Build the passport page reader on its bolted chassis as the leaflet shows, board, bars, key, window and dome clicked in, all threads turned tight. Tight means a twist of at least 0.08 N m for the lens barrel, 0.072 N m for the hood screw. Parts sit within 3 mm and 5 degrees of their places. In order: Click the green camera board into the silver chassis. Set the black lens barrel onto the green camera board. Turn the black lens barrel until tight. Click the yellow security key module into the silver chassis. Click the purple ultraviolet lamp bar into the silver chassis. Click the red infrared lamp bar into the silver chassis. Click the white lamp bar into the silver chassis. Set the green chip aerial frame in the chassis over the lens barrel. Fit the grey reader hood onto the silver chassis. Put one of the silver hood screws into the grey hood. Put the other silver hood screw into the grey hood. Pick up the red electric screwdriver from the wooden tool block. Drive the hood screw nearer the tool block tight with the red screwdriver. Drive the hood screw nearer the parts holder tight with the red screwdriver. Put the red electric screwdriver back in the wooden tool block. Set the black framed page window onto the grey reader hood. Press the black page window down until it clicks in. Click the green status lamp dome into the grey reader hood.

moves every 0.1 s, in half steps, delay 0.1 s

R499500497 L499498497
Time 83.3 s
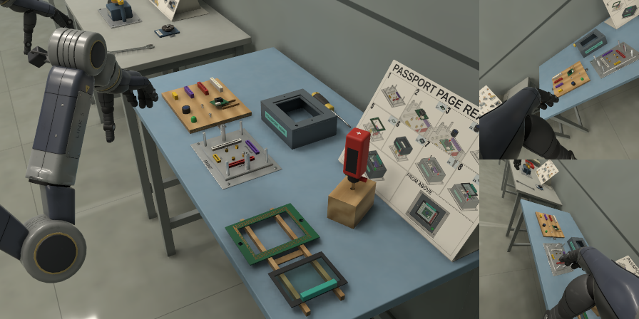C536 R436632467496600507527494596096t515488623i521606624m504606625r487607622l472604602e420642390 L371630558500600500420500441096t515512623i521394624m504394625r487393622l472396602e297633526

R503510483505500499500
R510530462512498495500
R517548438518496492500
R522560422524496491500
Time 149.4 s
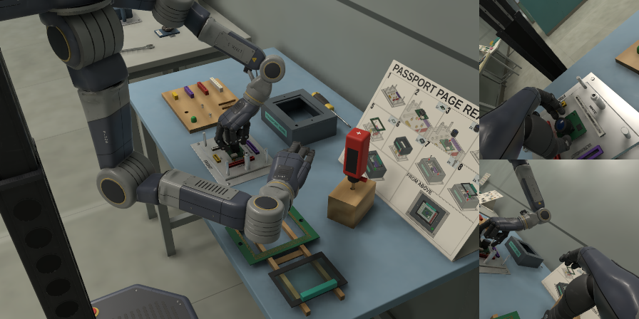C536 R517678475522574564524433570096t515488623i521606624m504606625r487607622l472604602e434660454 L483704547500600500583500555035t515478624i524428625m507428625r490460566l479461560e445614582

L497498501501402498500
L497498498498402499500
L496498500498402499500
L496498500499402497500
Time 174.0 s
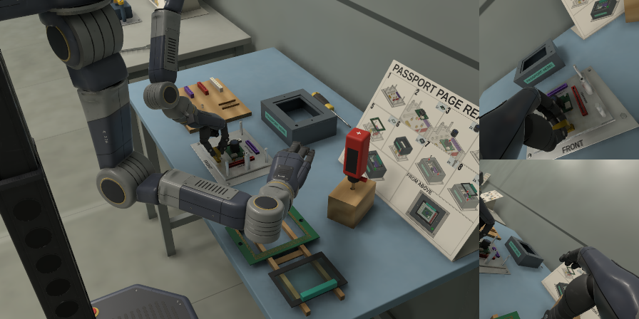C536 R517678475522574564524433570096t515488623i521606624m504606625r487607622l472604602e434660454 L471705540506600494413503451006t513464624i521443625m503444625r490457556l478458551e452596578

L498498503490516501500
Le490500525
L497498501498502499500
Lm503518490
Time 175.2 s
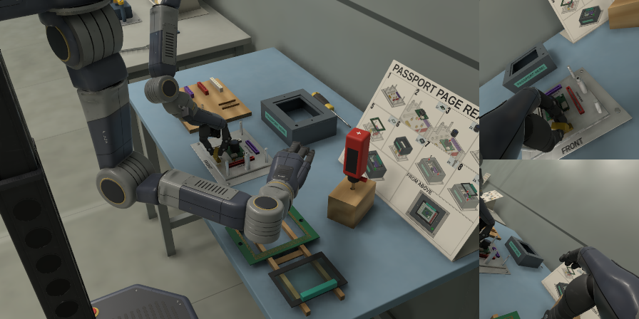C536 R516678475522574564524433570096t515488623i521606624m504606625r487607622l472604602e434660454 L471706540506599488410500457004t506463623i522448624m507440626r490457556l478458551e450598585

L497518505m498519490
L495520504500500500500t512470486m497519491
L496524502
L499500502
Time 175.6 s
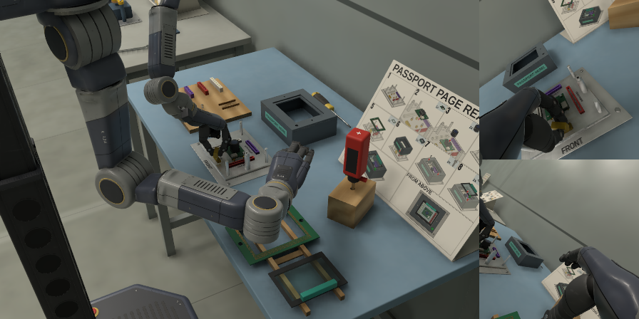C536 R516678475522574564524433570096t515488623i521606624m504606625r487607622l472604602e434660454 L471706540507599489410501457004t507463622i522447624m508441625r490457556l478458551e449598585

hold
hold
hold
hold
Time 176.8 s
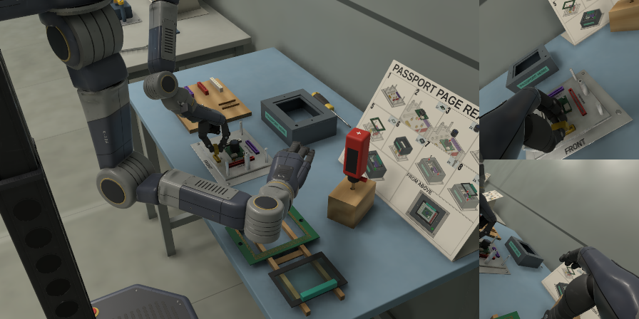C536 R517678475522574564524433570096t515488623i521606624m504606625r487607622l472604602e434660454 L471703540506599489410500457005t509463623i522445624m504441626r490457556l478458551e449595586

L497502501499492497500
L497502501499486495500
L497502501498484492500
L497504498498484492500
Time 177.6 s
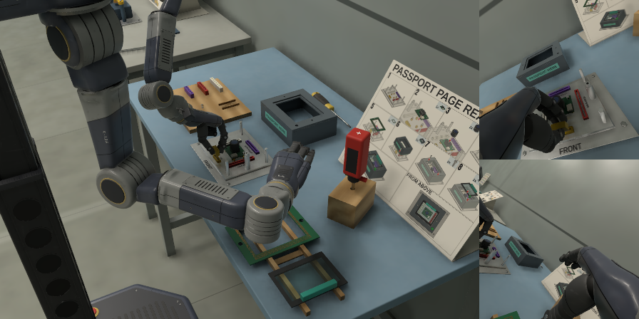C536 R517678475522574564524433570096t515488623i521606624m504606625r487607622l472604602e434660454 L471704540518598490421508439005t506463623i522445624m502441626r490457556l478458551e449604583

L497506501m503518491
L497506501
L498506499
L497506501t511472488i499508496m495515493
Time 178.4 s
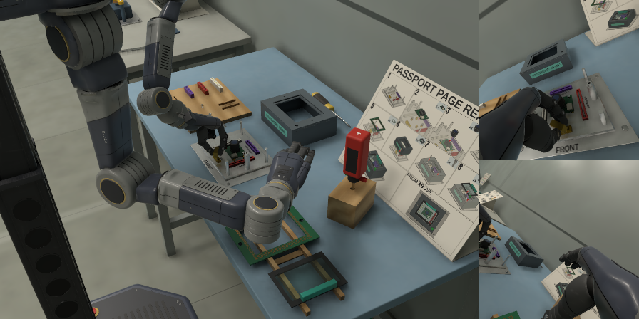C536 R517678475522574564524433570096t515488623i521606624m504606625r487607622l472604602e434660454 L471706540519598491424509436000t502460621i523450622m510440627r490457556l478458551e448607582

Lt515474489i498508496m495519490
hold
hold
L497498501
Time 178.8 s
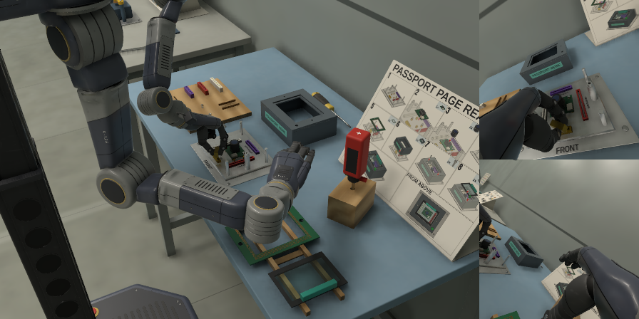C536 R517678475522574564524433570096t515488623i521606624m504606625r487607622l472604602e434660454 L471706540520598491424509436000t503460621i523449623m511440627r490457556l478458551e448607582

L499498502t516474489m494520490
L499498502
L497498501
L496498500
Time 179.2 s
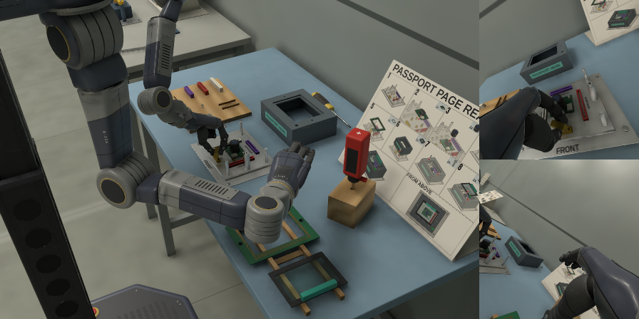C536 R517678475522574564524433570096t515488623i521606624m504606625r487607622l472604602e434660454 L471705540519598491424509436001t504460622i524449623m511440627r490457556l478458551e448606582

L494500499t516473488m494521489
L496500500
L499500502
Lt515472487i496514494m498521488
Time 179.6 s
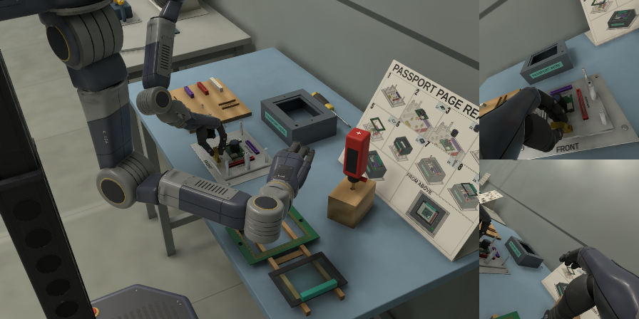C536 R517678475522574564524433570096t515488623i521606624m504606625r487607622l472604602e434660454 L471705540519598491424509436004t507462622i524445624m506440627r490457556l478458551e448606582

L502500501
L499500502
L497500501m495518490
hold
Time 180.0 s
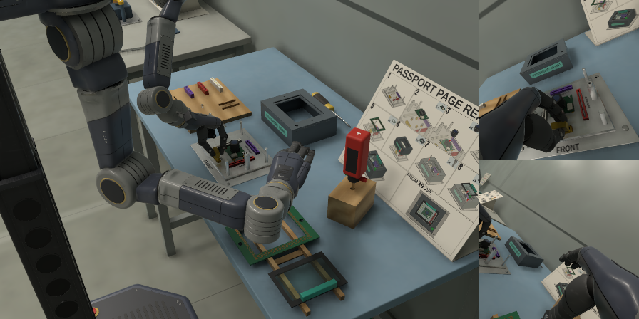C536 R517678475522574564524433570096t515488623i521606624m504606625r487607622l472604602e434660454 L471705540519598490424509436004t508463623i523445625m509441626r490457556l478458551e448606582

hold
hold
hold
hold
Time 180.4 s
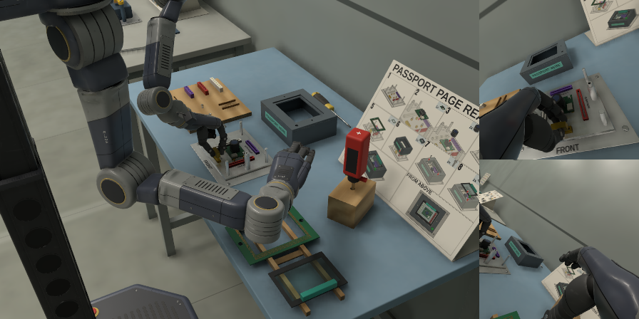C536 R517678475522574564524433570096t515488623i521606624m504606625r487607622l472604602e434660454 L471706540519598491424509436005t508463623i522444625m505441626r490457556l478458551e448606582

hold
Lt511470486i498516492
L497502501
hold
L497502501
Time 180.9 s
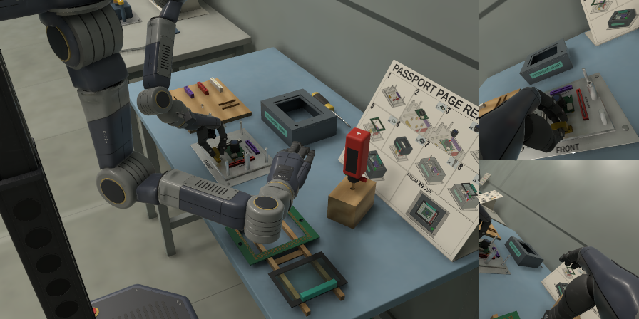C536 R517678475522574564524433570096t515488623i521606624m504606625r487607622l472604602e434660454 L471706540519598491424509436005t508463623i524445625m505441626r490457556l478458551e448607582

hold
hold
L497506501
L497510501t510471486i496516492
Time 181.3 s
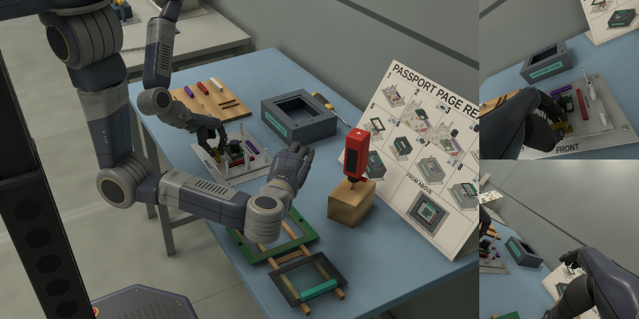C536 R517678475522574564524433570096t515488623i521606624m504606625r487607622l472604602e434660454 L471706540519598491424509436005t508463623i524445624m505441626r490457556l478458551e448607582

L497514501
L496516502
L495520504t511470487i500515493m500516492
L494522506
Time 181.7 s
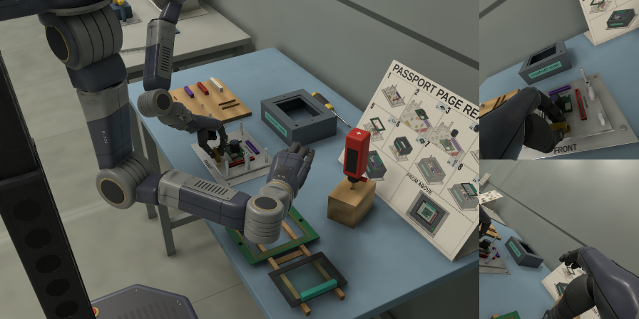C536 R517678475522574564524433570096t515488623i521606624m504606625r487607622l472604602e434660454 L472707539520598491424510436005t507463622i519445624m505442625r490457556l478458551e448608582

L493526505t511469486i501514494m500517492
L499500502500500500500
hold
hold
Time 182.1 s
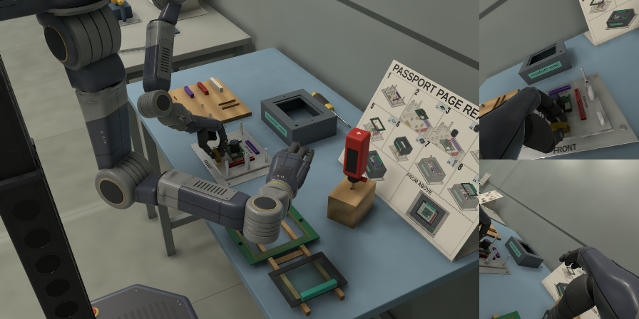C536 R517679475522574564524433570096t515488623i521606624m504606625r487607622l472604602e434660454 L472706539520598492424510436005t506464623i523445624m501442625r490457556l478458551e449607581

hold
hold
hold
hold
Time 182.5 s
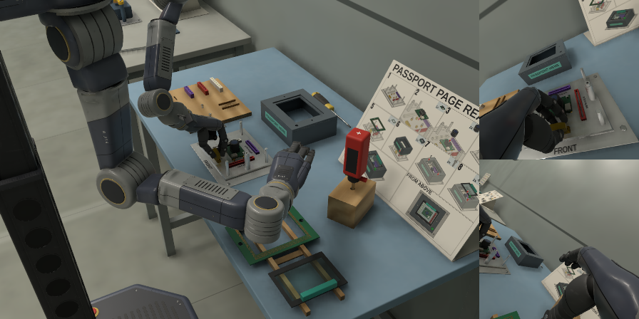C536 R517678475522574564524433570096t515488623i521606624m504606625r487607622l472604602e434660454 L472706539520598491424510436005t506464623i523446624m501442625r490457556l478458551e449607581

L498498503
L498492503498500499500
L498490503491502495500
L499492502483502493500e498484515
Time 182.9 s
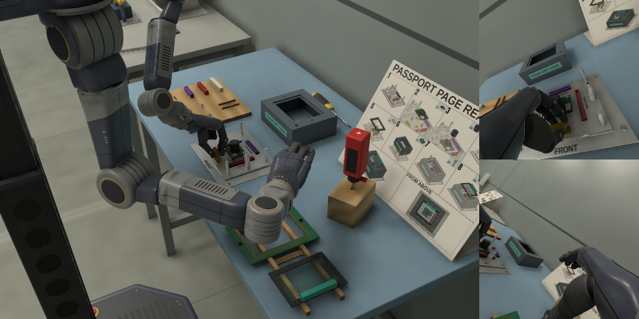C536 R517678475522574564524433570096t515488623i521606624m504606625r487607622l472604602e434660454 L472706539520597490423509436005t506464623i523446624m501443625r490457556l478458551e448606583

L500494500482502494500e508472498
L501496498490502497500
L499496497496500500500
hold
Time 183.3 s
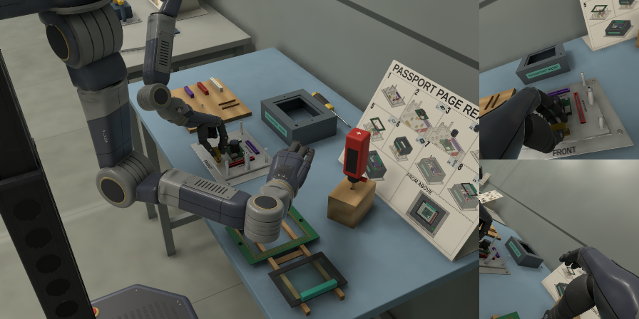C536 R517678475522574564524433570096t515488623i521606624m504606625r487607622l472604602e434659454 L472705539523595481423506437005t507464623i523445624m501443625r490457556l478458551e449603583

hold
hold
L497492501
L498486499
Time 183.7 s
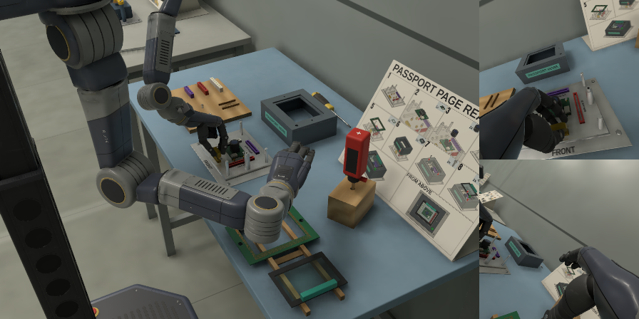C536 R517678475522574564524433570096t515488623i521606624m504606625r487607622l472604602e434659454 L472704539523595480423505436005t507464623i523445624m501443625r490457556l478458551e449602583

L500488500
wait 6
L497500501
hold
L497500501
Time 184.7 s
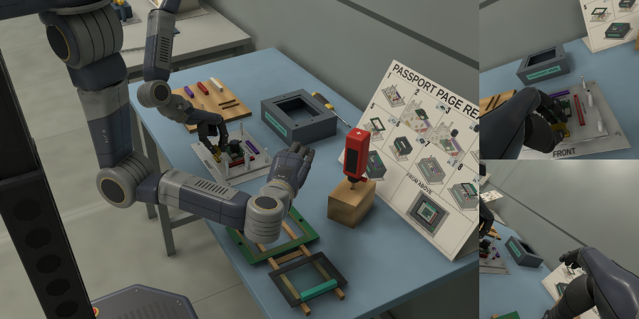C536 R517678475522574564524433570096t515488623i521606624m504606625r487607622l472604602e434659454 L473703539523595480423505436005t507464623i523445624m501443625r490457556l478458551e449601583

Lt512468485m504517490
hold
L499500497 B500501500
L501500494m497516491 B500503500
L501498491 B500505500
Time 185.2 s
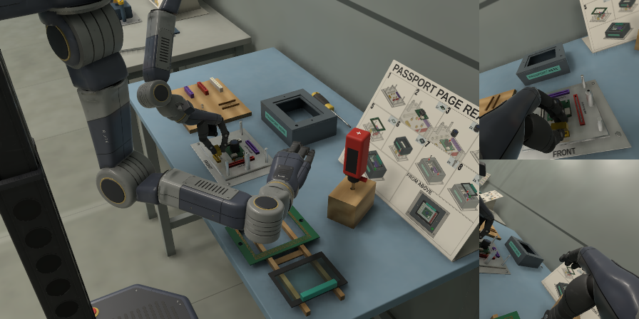C536 R517678475522574564524433570096t515488623i521606624m504606625r487607622l472604602e434659454 L473703538523595480423505436004t508464623i524447624m510442625r490457556l478458551e449601583

L502498489 B500507500
L505500487t512469486i497511495m497518490 B500509500
L507500483 B500510500
L507498481 B500512500
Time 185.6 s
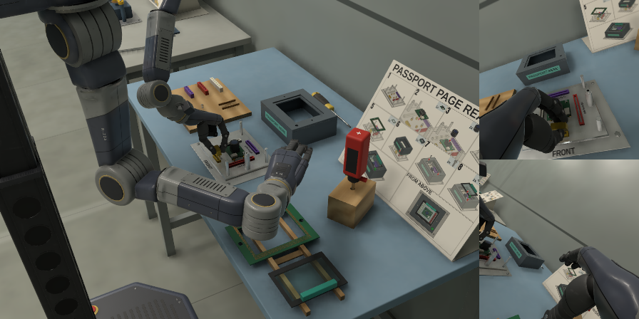C536 R515678478522574564524433570096t515488623i521606624m504606625r487607622l472604602e432659457 L473703538523595480423505436004t508463623i524447624m510442625r490457556l478458551e449602584

L509498477 B500513500
L510498475t513469486m494519490 B500514499
L510500475 B500515499
L511498474 B500516500
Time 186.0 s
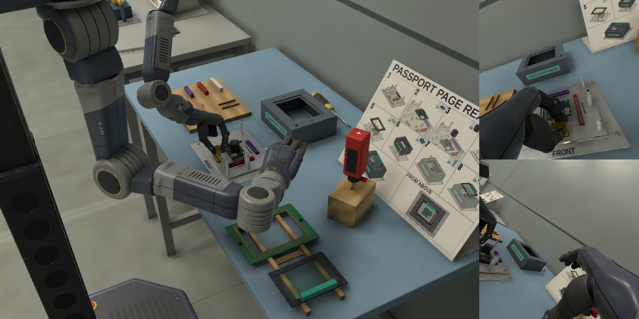C536 R512678483522574564524433570096t515488623i521606624m504606625r487607622l472604602e429659463 L473703538523595480423505436004t508463623i524447624m511442626r490457556l478458551e447603586

L511498474t513469485m494520488 B500516500
L511498474 B500516500
L511500474 B500516500
L511500474 B500515500
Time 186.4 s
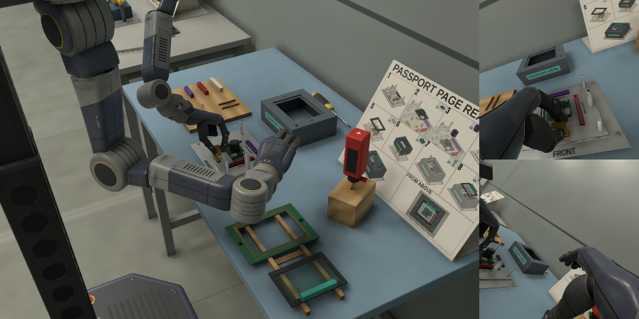C536 R509678490522574564524433570096t515488623i521606624m504606625r487607622l472604602e426659469 L472703539523595480423505436004t509463623i524446624m509442626r490457556l478458551e445604587

L510498475 B500514500
L509498477 B500513500
L508498479t513468485i497511495 B500512500
L507500481 B500511500
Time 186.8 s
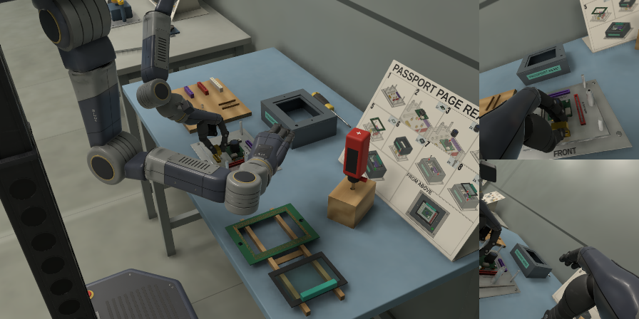C536 R507678495522574564524433570096t515488623i521606624m504606625r487607622l472604602e424659474 L472703539523595480423505436005t509463623i524445624m508442625r490457556l478458551e443605589

L505500484 B500510500
L504498489 B500508500
L503498490 B500506500
L501498494
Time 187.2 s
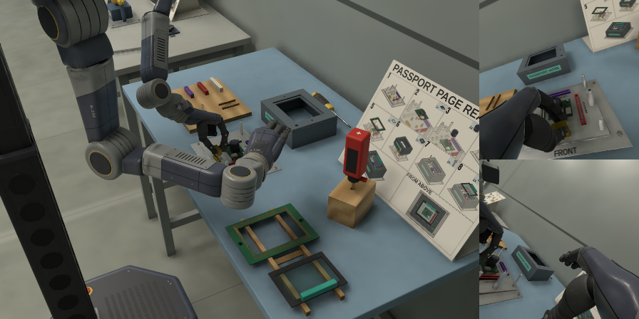C536 R505678499522574564524433570096t515488623i521606624m504606625r487607622l472604602e422659478 L472703539523595480423505436005t511463623i523443625m508442625r490457556l478458551e442605589

B500501500
hold
hold
hold
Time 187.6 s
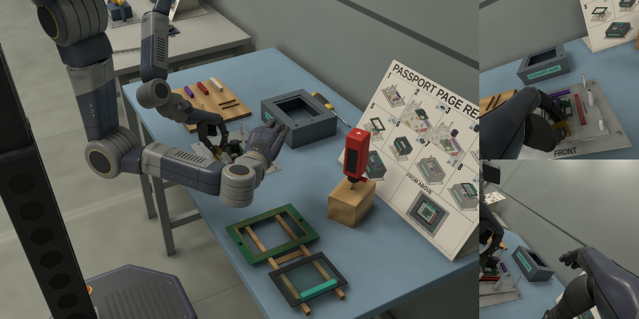C536 R505678499522574564524433570096t515488623i521606624m504606625r487607622l472604602e422659478 L472703539523595480423505436006t512463623i523443625m508442625r490457556l478458551e442605589

hold
L496502502500506500500
L495504504497512501500
L494506506496514502500
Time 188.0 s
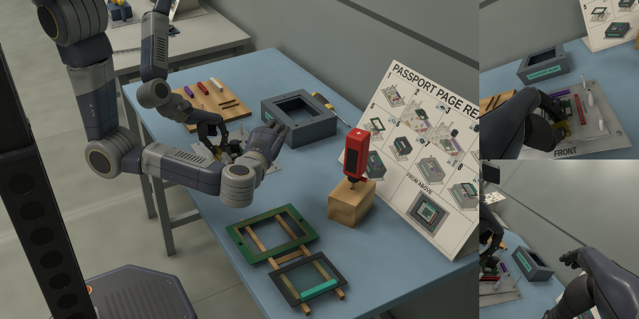C536 R505678499522574564524433570096t515488623i521606624m504606625r487607622l472604602e422659478 L472703539522595479421505439006t512463623i523443625m508442625r490457556l478458551e442605591

L493506505496512502500
L493506505497512501500t509469485i498513495m497520488
L495504504499512502500
L496502502499508502500
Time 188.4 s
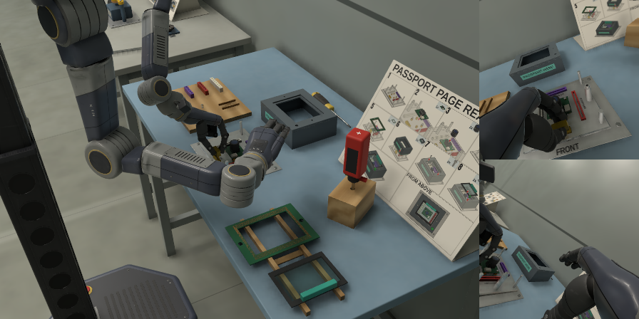C536 R505678499522574564524433570096t515488623i521606624m504606625r487607622l472604602e422659478 L471705540518595475416502447006t512463623i524443625m506443625r490457556l478458551e441604594

Lm500517491
L497500501
hold
L497500501500502500500
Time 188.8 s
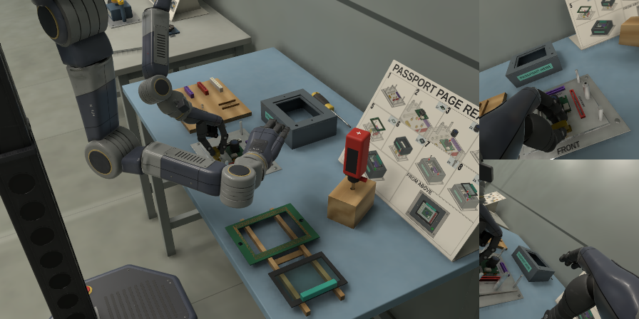C536 R505678499522574564524433570096t515488623i521606624m504606625r487607622l472604602e422659478 L471705540517595474414502449006t512464623i524442625m504443625r490457556l478458551e441603594

L497500501498508496500t508469485i497513495m501516492
L496502502498512492500
L496506502499510495500
L497508501t506469485i498515494m504513493
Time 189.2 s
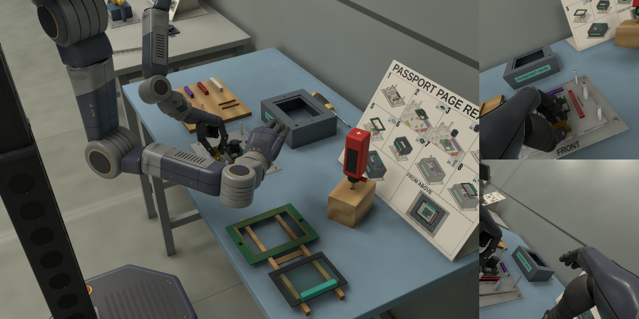C536 R505678499522574564524433570096t515488623i521606624m504606625r487607622l472604602e422659478 L471705540519594472411504454005t513463623i524441626m501445625r490457556l478458551e441604595

L497510501t505469485m504511494
L497514501t504469485m502513493e501506491
L498516499i496513495m499518490e501506487
L497520498e501508487
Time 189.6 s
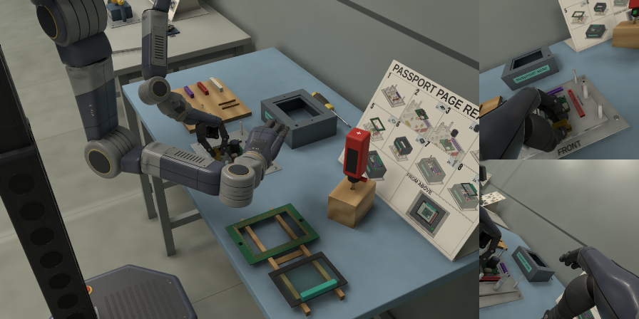C536 R504678499522574564524433570096t515488623i521606624m504606625r487607622l472604602e422659478 L471706541519594472411504455006t513463623i526442625m505442626r490457556l478458551e441604595

L498524496t506470485i495516493m499517491e500512484
L500524496e500512484
L501500498500500500500e500500500
Le499502506
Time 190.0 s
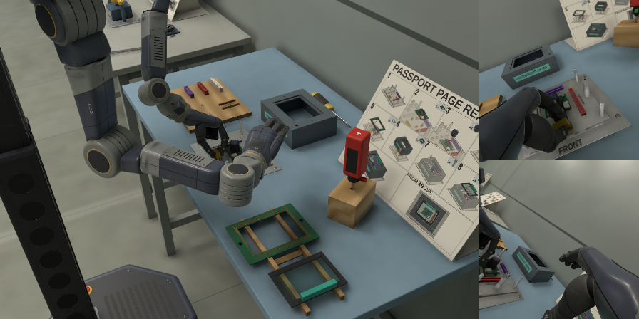C536 R504678500522574564524433570096t515488623i521606624m504606625r487607622l472604602e422659478 L470707541519594472411504454005t515464623i524443625m510443625r490457556l478458551e441603594

hold
hold
R496498500
hold
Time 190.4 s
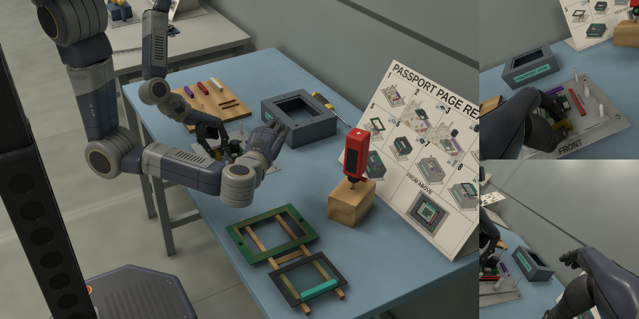C536 R505678499522574564524433570096t515488623i521606624m504606625r487607622l472604602e422659478 L471707541519594472411504454006t515464623i523443625m510443625r490457556l478458551e441604594

L501502498
L498500499503498499500
L498498499506498501500
L498498499508498502500
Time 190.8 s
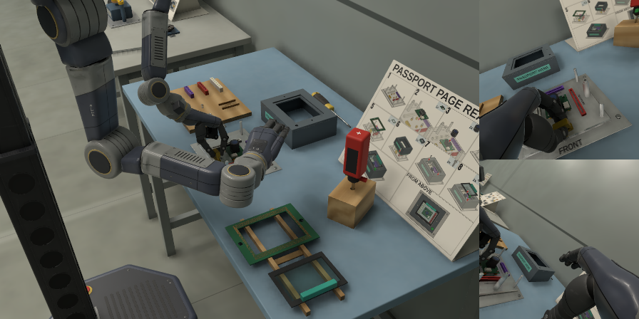C536 R505678499522574564524433570096t515488623i521606624m504606625r487607622l472604602e422659478 L471707541519595474411505454006t515464623i523443625m510443625r490457556l478458551e442603593

L498498499506500501500
L500500500505500503500
L500500500503500502500
L500500500503500502500
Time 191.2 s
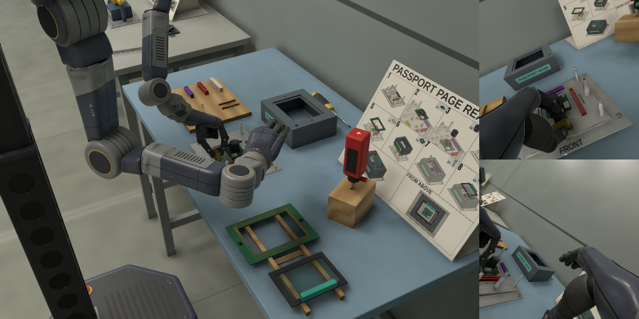C536 R505678499522574564524433570096t515488623i521606624m504606625r487607622l472604602e422659478 L471707541517596478411505454006t515464623i523443625m510443625r490457556l478458551e442603591

hold
hold
L497500501
L497498501
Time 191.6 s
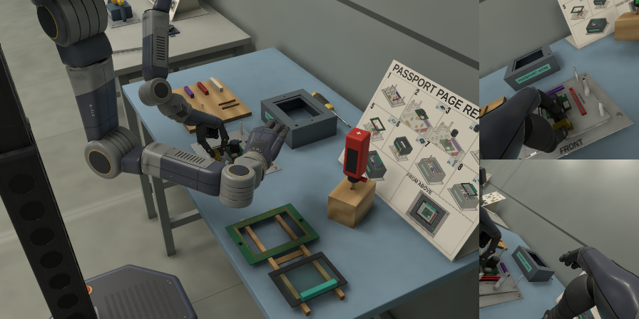C536 R505678499522574564524433570096t515488623i521606624m504606625r487607622l472604602e422659478 L471707541516596479411505454006t515464623i523443625m510443625r490457556l478458551e442602591

L498496499503500502500
L498496499507498504500
L498498499507500504500
L498500499507500504500
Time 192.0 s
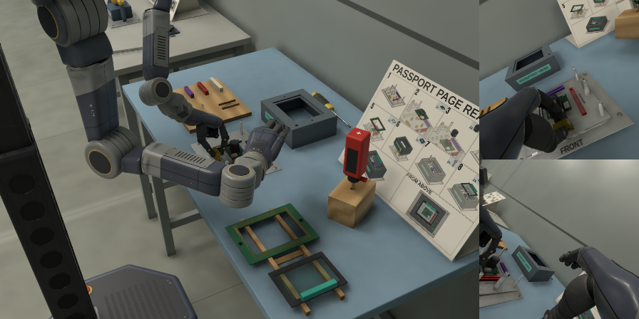C536 R505678499522574564524433570096t515488623i521606624m504606625r487607622l472604602e422659478 L471706541514597482411504454006t515464623i523443625m510443625r490457556l478458551e443601589

L497500501
hold
hold
hold
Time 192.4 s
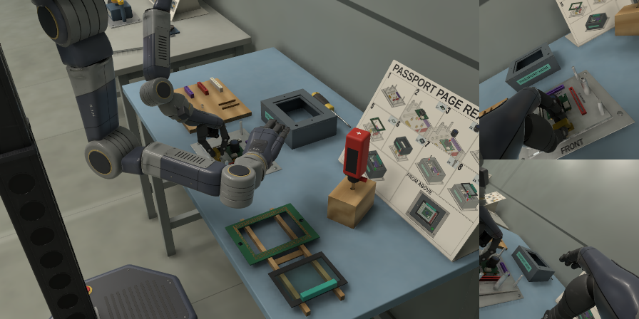C536 R505678499522574564524433570096t515488623i521606624m504606625r487607622l472604602e422659478 L471706541513598484412504454006t515464623i523443625m510443625r490457556l478458551e443601589

L496500502501502498500
hold
L496500502502500501500
L499500502
L499502502502500501500
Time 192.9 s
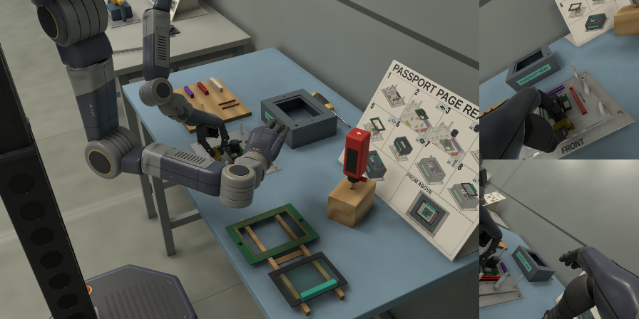C536 R505678499522574564524433570096t515488623i521606624m504606625r487607622l472604602e422659478 L471706541513598485411505454006t515464623i523443625m510443625r490457556l478458551e443601588

L497502501
L497504501502500501500t503469486m496515492
L498506499502500501500
L497506501
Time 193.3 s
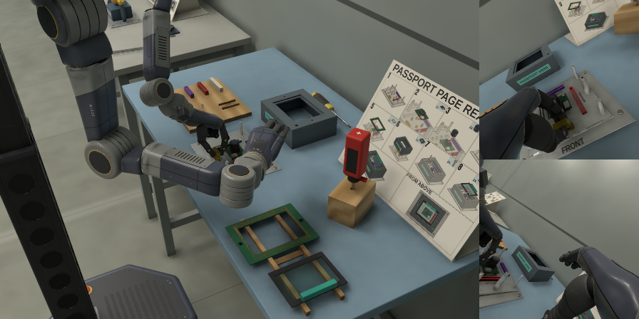C536 R505678499522574564524433570096t515488623i521606624m504606625r487607622l472604602e422659478 L471706541512598486411505454006t515464623i523443625m510443625r490457556l478458551e443601588

L497506501
L497500501
hold
L499500502
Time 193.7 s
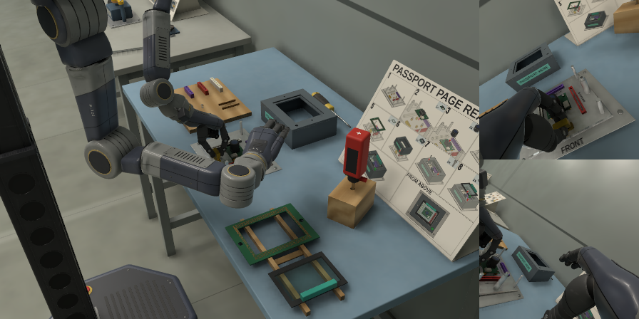C536 R505678499522574564524433570096t515488623i521606624m504606625r487607622l472604602e422659478 L471706541512598486411505454006t515464623i523443625m510443625r490457556l478458551e443601587

hold
hold
hold
hold
L499504502502500501500
